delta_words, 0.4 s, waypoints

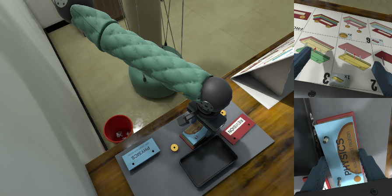R 128 603 254, 0 100 0, -62 0 78, 55. L 528 409 555, 0 100 0, 86 0 50, 110. Base. Camera 654, -9 84 54, 99 10 0

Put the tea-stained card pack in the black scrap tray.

R right 1 up 33 near 3 tipaway 0 close 5 L right 0 tipaway 0 B500501500
